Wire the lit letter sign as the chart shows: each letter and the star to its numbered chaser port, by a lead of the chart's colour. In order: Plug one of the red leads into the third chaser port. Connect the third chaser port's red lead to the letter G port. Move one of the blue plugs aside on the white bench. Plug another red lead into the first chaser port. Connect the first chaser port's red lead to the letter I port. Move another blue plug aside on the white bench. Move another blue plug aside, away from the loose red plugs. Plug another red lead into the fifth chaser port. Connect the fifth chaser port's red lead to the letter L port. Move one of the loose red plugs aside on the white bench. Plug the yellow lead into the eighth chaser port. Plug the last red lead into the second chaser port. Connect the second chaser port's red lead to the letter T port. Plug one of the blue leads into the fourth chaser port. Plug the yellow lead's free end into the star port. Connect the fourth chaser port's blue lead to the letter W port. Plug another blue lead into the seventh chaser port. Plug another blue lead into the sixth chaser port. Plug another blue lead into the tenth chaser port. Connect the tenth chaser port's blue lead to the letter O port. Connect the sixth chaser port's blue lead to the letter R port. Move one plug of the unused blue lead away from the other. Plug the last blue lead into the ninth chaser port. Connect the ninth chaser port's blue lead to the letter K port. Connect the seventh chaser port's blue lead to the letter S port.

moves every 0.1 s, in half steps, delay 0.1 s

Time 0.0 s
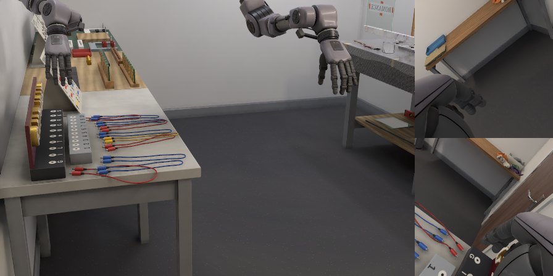C519 R384594664500600500527500404096t515488623i526605624m505606625r484606622l460602603e330532753 L592594640500600500474500596096t515512623i526395624m505394625r484394622l460398603e548558733

hold
Rm500498500
Rm500481499r501490501l500498501
Rm500456485r504458494l505476507
Rm500446462r505437467l511447495
Ri500499500m500461457r503451447l512441467
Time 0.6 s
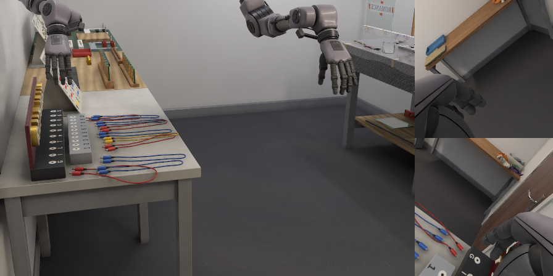C519 R384594664500600500527500404091t515488623i526605624m505582622r486588622l462594607e330532753 L592594640500600500474500596096t515512623i526395624m505394625r484394622l460398603e548558733

Rm500484471r501480455l507464454
Rl501492467
Ri500501500m500499494r500501493l499502486
Ri500499501m500500495l500501494
